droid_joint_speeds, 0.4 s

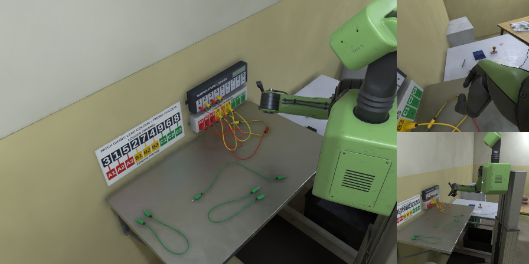R joints -8 49 119 -111 158, 387 -500 166, 57 -38 -72, -67 -73 -15, 9, tips 18 30 106, 18 64 108, 6 44 74, -10 41 66. Torso joints 858. Base. Camera 115 639 1030, 36 -67 -65, -91 -41 -8

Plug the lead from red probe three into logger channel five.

[-0.02, 0.02, 0.01, 0.00, 0.02, 0.91, 0.000, 0.000, 0.000, 0.000, 0.000, 0.000, 0.000, 0.000, 0.000, 0.000, 0.000, 0.000, 0.000, 0.000, 0.000, 0.172]
